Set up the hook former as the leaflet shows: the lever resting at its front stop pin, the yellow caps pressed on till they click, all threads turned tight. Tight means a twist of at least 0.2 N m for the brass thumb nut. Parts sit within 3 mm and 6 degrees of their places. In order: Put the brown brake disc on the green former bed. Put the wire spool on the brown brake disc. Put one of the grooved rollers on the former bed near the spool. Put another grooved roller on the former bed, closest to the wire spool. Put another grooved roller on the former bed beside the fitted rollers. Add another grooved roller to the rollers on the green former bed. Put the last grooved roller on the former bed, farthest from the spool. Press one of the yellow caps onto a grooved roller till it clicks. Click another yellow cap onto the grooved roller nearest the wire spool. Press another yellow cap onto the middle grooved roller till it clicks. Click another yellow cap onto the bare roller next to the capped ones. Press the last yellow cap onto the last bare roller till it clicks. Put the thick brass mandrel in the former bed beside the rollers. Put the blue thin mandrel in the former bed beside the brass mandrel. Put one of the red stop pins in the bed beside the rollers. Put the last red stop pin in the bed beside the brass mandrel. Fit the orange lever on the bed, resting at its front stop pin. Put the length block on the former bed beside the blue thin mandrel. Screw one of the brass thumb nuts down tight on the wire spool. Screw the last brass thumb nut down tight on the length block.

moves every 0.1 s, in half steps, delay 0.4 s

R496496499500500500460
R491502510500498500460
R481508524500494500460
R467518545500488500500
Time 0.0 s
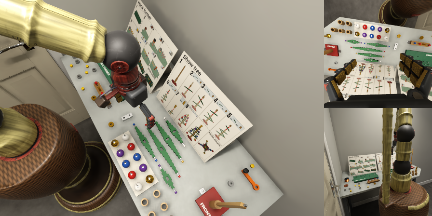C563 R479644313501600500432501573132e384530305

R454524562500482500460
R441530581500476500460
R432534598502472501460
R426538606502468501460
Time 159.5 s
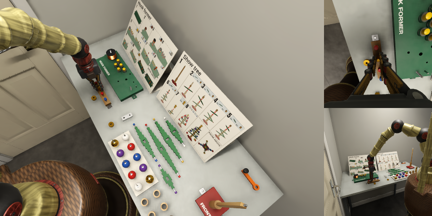C563 R416710383500600501590500545009e405564312

R502466499
R508462502
R515462504
R532464513
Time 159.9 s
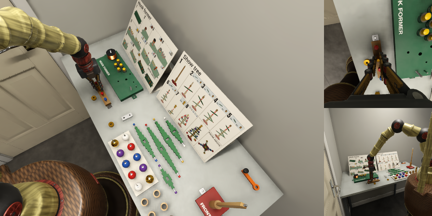C563 R416709383500600501590499545009e405562311

R547466523
R569474536
R582484541500498500500
R589494545
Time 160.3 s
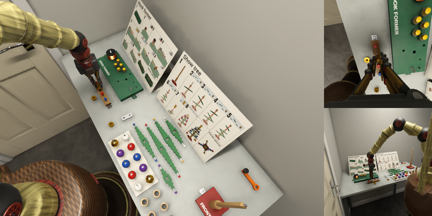C563 R419701384500600501590499545009e406559309

R586504542
R573514537
R557522528
R539524517
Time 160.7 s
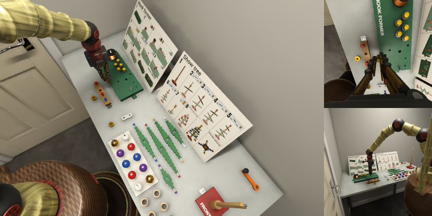C563 R434697392500600500589500545009e414563313

R523522508
R510514503
R501506498
R499500498
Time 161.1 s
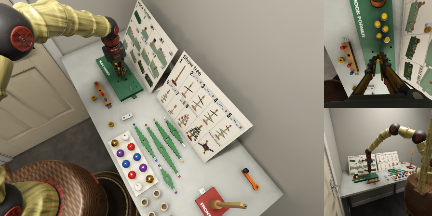C563 R448701400500600500589500545009e421571319

hold
hold
hold
hold
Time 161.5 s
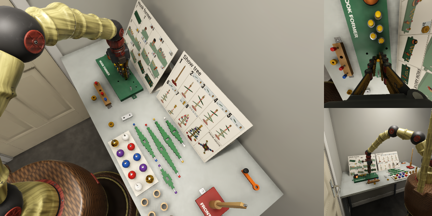C563 R450705401500600501589500545009e422573320

hold
R499498496
R501500498
R502504499
R502506499
R499504496
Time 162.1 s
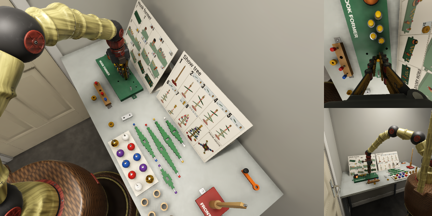C563 R450705401500600501589499545009e422573320

R497500495
R499498496
R502498499
R502498499
